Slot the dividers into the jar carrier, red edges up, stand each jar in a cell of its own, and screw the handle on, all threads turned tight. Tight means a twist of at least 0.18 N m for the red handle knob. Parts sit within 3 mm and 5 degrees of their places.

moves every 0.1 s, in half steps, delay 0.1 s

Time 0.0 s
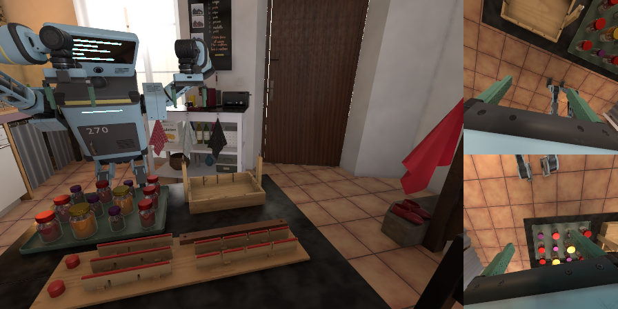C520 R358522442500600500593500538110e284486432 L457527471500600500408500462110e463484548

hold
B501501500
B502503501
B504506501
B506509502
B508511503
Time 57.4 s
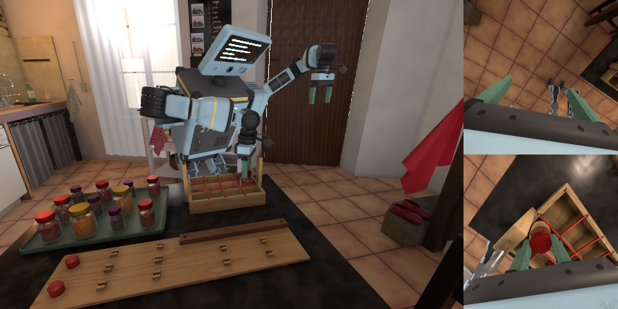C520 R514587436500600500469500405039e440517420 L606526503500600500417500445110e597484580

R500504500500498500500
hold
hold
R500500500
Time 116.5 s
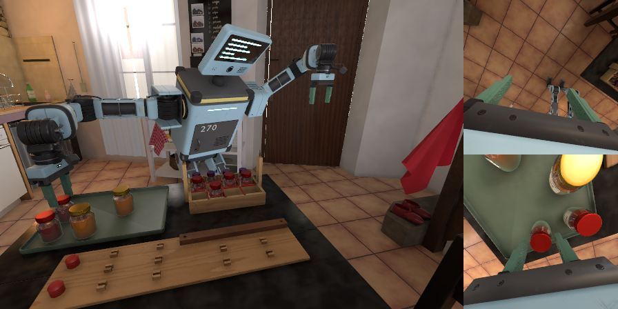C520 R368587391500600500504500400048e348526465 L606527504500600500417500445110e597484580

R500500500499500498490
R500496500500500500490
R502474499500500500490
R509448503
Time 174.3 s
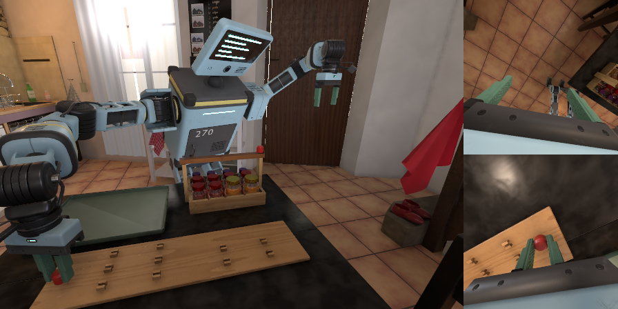C520 R412595332500600500400500496025e385526402 L603527481500600500417500445110e594484557

R542466578502402499500
R543462580504402499500e461488527
R545462579504402499500e472488519
R546462580504400499500e475490520
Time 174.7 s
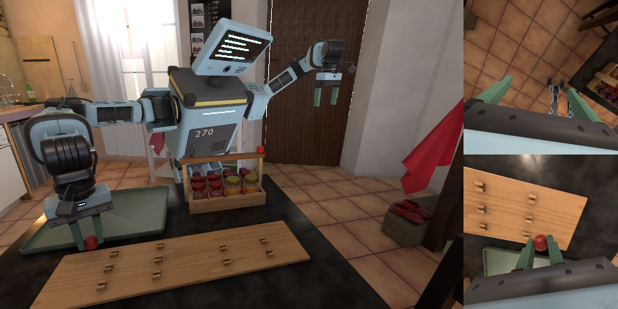C520 R421587348500600499428499431025e374524409 L603526481500600500417500445110e594484557

R544464581503400501500e476492519
R544464581503400501500
R547462582504400499500
R544462581504400499500
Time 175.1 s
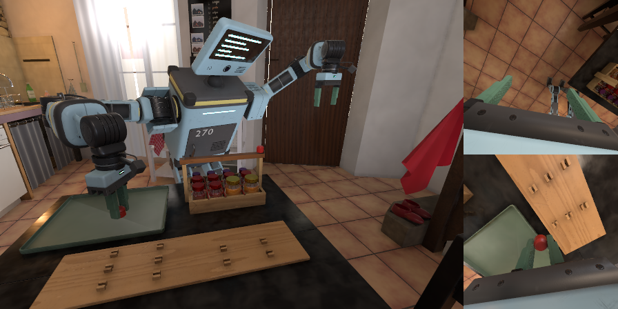C520 R430579366499600499495499400025e369522412 L603527481500600500417500445110e594484557

R544460581503400498500
R546460580503400498500
R546462580503402501500e514480493
R546462580503400501500e518476490
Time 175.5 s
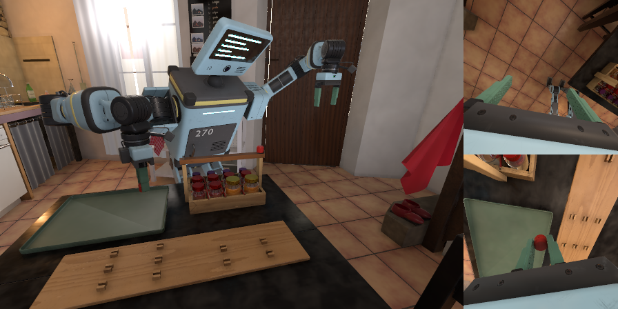C520 R439570384500600499565499424025e368521413 L603527481500600500417500445110e594484557

R546462580503402501500e521474488
R546462580502402499500e527472486
R546460580502402499500e533470484
R545462579504404499500e539468483
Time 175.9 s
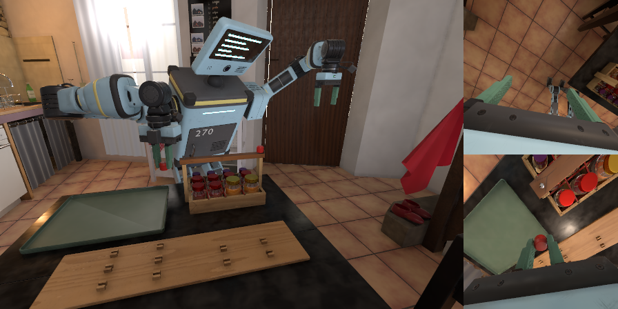C520 R449562401500600499599500489025e373515411 L603526481500600500417500445110e594484557

R542464575503408501500
R534470559502426499500
R523480540503450501500
R512490521503474501500
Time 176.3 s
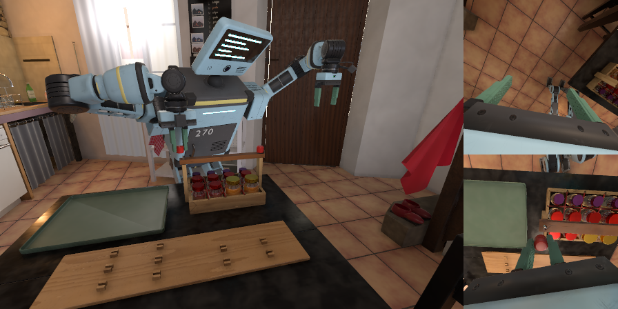C520 R457554417500600499585501553025e381509407 L603527481500600500417500445110e594484557

hold
hold
hold
R498516504
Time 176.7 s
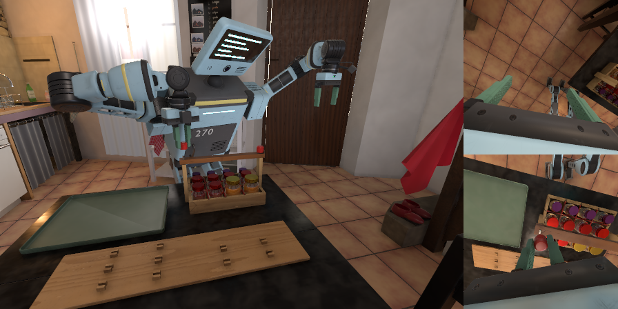C520 R458553420500600500578500562025e383508406 L603527481500600500417500445110e594484557

R496530505
R497532502
R498524501500498500500
R498514501500484500500e498502501
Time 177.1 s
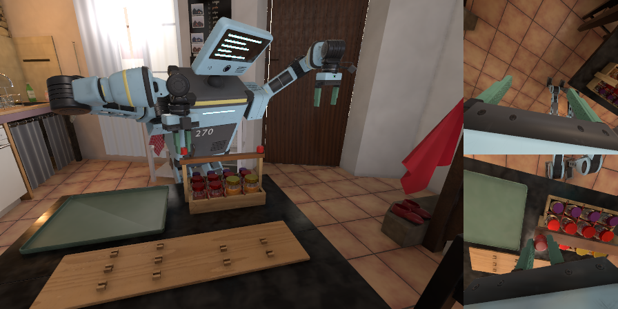C520 R458559420500600500578500562025e383510406 L603527481500600500417500445110e594484557

R500508500500470500500e498498501
R500506500499464498500
R502506499500464500500
R502508499500464500500
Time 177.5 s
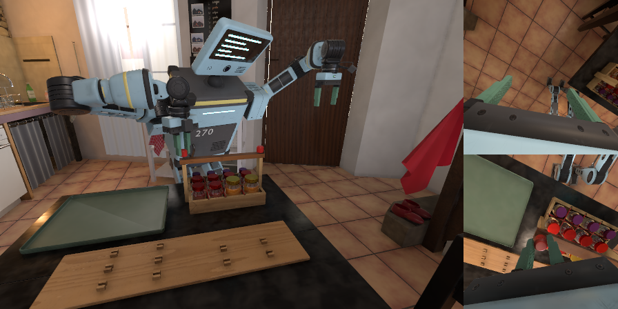C520 R457560421500600500563500577025e382511406 L603526481500600500417500445110e594484557

R502506499502462499500
R502504499502464499500
R502502499500464500500
R503502501499464498500
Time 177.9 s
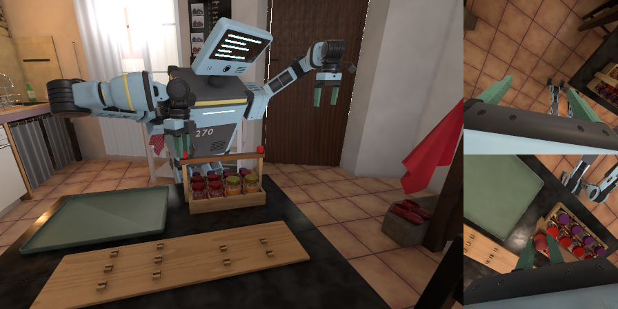C520 R457561420499600500540500592025e382512406 L603526481500600500417500445110e594484557

R503502501499466498500e496498501
R503502501500478500500
R503502501500492500500
hold
